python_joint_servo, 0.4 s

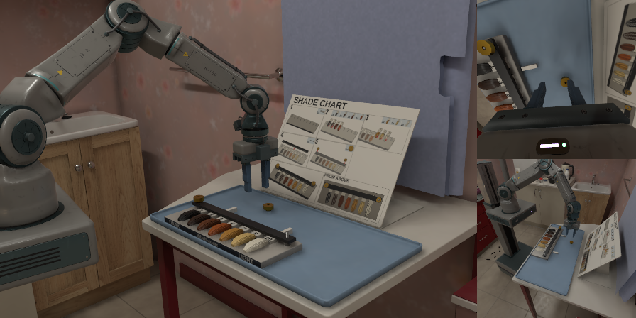R joints -30 57 -43 89 47 53 59, 630 25 79, -1 1 -100, 100 3 -1, 43. Torso joints 541. Base. Camera -50 -1037 510, 49 83 -27, 85 -52 -5
arm.servo_j([-0.524, 1.000, -0.756, 1.560, 0.814, 0.931, 1.025])
arm.gripper.move(0.043)
torso.move(0.541)
base.move(0.000, 0.000, 0.000)

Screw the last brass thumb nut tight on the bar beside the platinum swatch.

arm.servo_j([-0.418, 1.063, -0.672, 1.446, 0.775, 0.917, 0.707])
torso.move(0.542)
